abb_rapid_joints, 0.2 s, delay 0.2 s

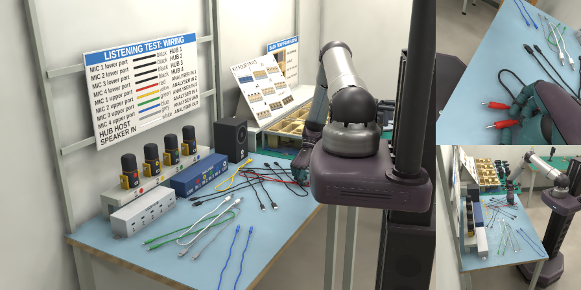R joints 81 77 6 69 12 69 -143, 192 -401 -4, -15 8 -99, 48 88 0, 8, tips 17 31 106, 17 65 108, 6 44 74, -10 41 66, -21 39 60. Torso joints 773. Base. Camera 87 1109 729, 27 -90 -35, -96 -27 -4
MoveAbsJ [80.7,77.2,6.2,68.8,11.7,68.7,-143.4], vmax, fine, tool0;
g_MoveTo 8.5;
Set_thumb [17.2,30.8,106.4];
Set_index [17.4,65.0,108.2];
Set_middle [6.1,43.6,74.0];
Set_ring [-9.7,40.6,66.1];
Set_little [-21.2,39.1,59.7];
Set_torso [773.4];
Set_base [0.0,0.0,0.0];

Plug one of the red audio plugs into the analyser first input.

MoveAbsJ [80.7,77.3,6.1,68.7,11.5,68.5,-143.4], vmax, fine, tool0;
g_MoveTo 2.7;
Set_thumb [17.2,33.3,106.4];
Set_index [18.6,57.6,108.4];
Set_middle [6.1,43.6,74.4];
Set_little [-21.0,39.1,59.8];
